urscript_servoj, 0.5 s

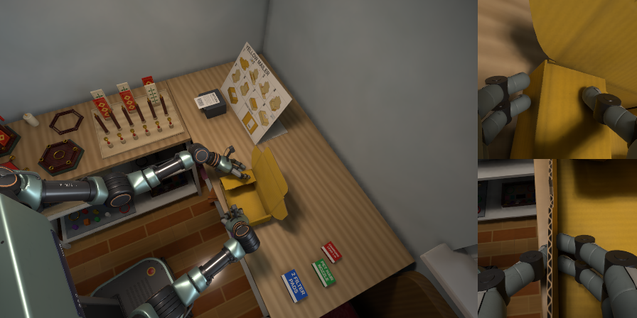R joints 31 -10 59 32 -77 13, 608 4 25, 16 65 -74, 98 -22 1, 0, tips 0 -9 144, 12 5 145, -12 5 145. L joints 36 -2 55 35 -50 78, 748 110 75, 64 -47 -61, -18 -86 48, 49, tips 0 33 145, 12 -33 146, -12 -33 146. Torso joints 737. Base. Camera 406 -283 1082, 31 40 -86, 83 -56 4
servoj([0.5362, -0.1736, 1.0216, 0.5600, -1.3498, 0.2253]) # right
rq_move(255) # right
set_thumb([0.000, -0.009, 0.144]) # right
set_index([0.012, 0.005, 0.145]) # right
set_middle([-0.012, 0.005, 0.145]) # right
servoj([0.6242, -0.0350, 0.9595, 0.6081, -0.8756, 1.3666]) # left
rq_move(157) # left
set_thumb([0.000, 0.033, 0.145]) # left
set_index([0.012, -0.033, 0.146]) # left
set_middle([-0.012, -0.033, 0.146]) # left
set_torso([0.737])
set_base([0.000, 0.000, 0.0000])

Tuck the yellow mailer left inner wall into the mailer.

servoj([0.5459, -0.1697, 0.9806, 0.5590, -1.3365, 0.2178]) # right
set_thumb([0.000, 0.010, 0.134]) # right
set_index([0.012, -0.008, 0.139]) # right
set_middle([-0.012, -0.009, 0.139]) # right
servoj([0.6043, -0.1262, 0.9761, 0.2314, -0.8166, 1.3922]) # left
rq_move(204) # left
set_thumb([0.000, 0.021, 0.144]) # left
set_index([0.012, -0.023, 0.145]) # left
set_middle([-0.012, -0.023, 0.145]) # left
set_base([0.000, 0.000, -0.0001])
